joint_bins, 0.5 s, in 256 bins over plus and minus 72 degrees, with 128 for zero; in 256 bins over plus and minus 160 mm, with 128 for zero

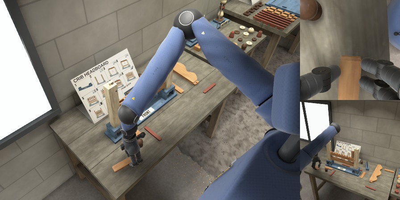R joints 108 -2 -126 112 -49 4 21, 569 143 762, -1 1 -100, -100 4 1, 29, tips 0 -26 176, 15 25 177, -15 25 177. Torso joints 637. Base. Camera 8 436 1889, 55 -40 -74, -58 -81 1

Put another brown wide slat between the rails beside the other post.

138 137 137 142 124 117 175 24 128 128 128 128 128 128 128 128 128 128 128 128 128
